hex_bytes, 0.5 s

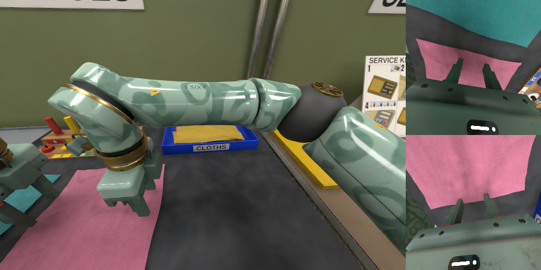R -119 275 157, 1 100 0, -8 0 100, 46. L -330 276 138, 1 100 0, -9 0 100, 46. Base. Head -6 36. Camera 316, 0 58 81, 100 0 0

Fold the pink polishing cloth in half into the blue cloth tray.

80A7F791980080080094280880891D7F8814811947800800800800800
